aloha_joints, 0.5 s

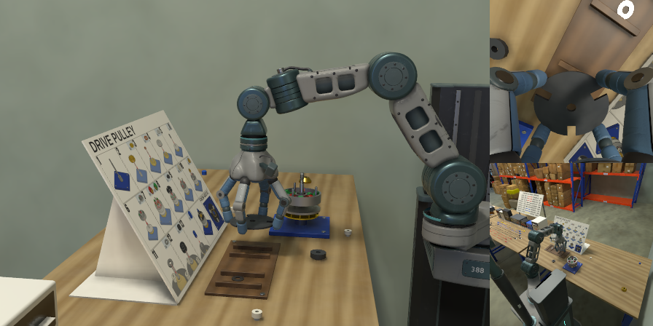R joints 32 52 25 85 0 70 17, 245 -511 85, 0 0 -100, -20 -98 0, 95, tips 0 -56 157, 56 0 157, 0 58 157, -58 0 158. Torso joints 534. Base. Camera 1457 -275 473, -96 -20 -21, -21 98 1
[0.559, 0.907, 0.436, 1.477, 0.002, 1.229, 0.301, 0.60, 0.000, -0.056, 0.157, 0.056, 0.000, 0.157, 0.000, 0.058, 0.157, -0.058, 0.000, 0.158, 0.534, 0.000, 0.000, 0.000]

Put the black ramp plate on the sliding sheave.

[0.669, 1.012, 0.198, 1.500, 0.008, 1.445, 0.083, 0.50, 0.000, -0.044, 0.155, 0.036, 0.000, 0.155, 0.000, 0.038, 0.154, -0.038, 0.000, 0.155, 0.534, 0.000, 0.000, 0.000]
